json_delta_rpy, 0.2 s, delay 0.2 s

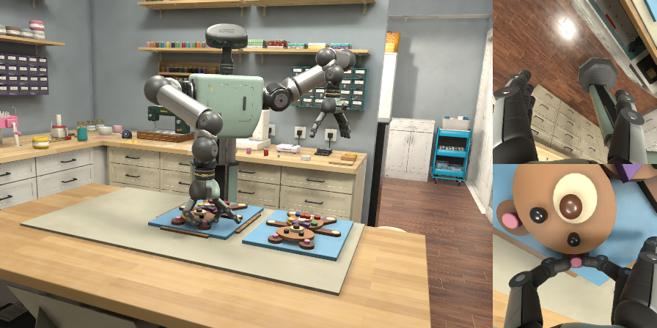R 667 -224 892, 0 1 -100, -3 100 1, 12, tips 0 -14 127, 23 102 130, 0 15 131, -23 103 129. L 373 351 1133, 0 0 -100, 0 -100 0, 126, tips 0 76 145, 23 -74 147, 0 -74 147, -23 -74 147. Base. Camera 1846 -494 1324, -93 31 -19, 31 95 4

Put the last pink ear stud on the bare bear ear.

{"right": {"grip": 0.11, "thumb": {"thumb_x": 0.0, "thumb_y": -1.1, "thumb_z": 0.1}, "index": {"index_x": 0.0, "index_y": 1.0, "index_z": -0.2}, "middle": {"middle_x": 0.0, "middle_y": 1.7, "middle_z": 0.2}}}
